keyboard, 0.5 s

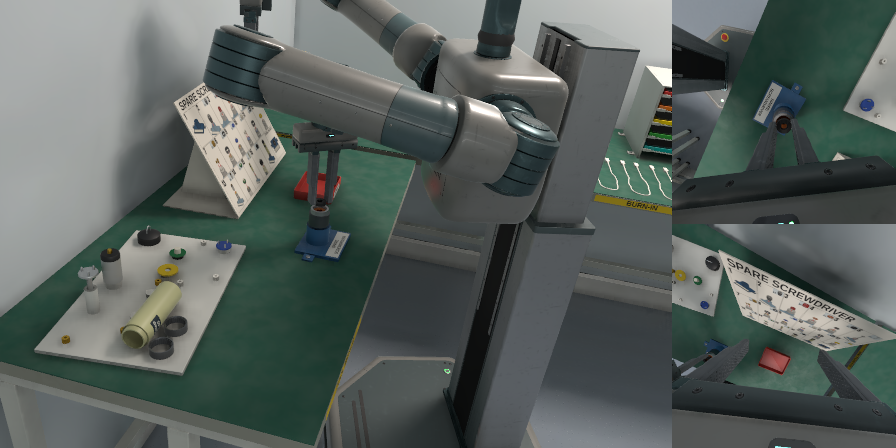R -171 375 1420, 0 100 0, -7 0 100, 128. L 15 584 1151, 0 100 0, -92 0 -39, 27. Camera 701, 4 49 87, 100 -8 0

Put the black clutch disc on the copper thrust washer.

L> f4 x3
